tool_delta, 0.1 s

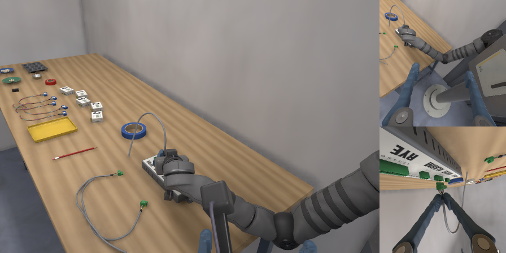R -55 581 785, -22 39 90, -97 -3 -23, 5. L 108 330 239, 36 53 76, 93 -24 -28, 124. Camera 680, 3 51 86, 100 -6 0

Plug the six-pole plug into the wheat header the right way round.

R502500501500500500496
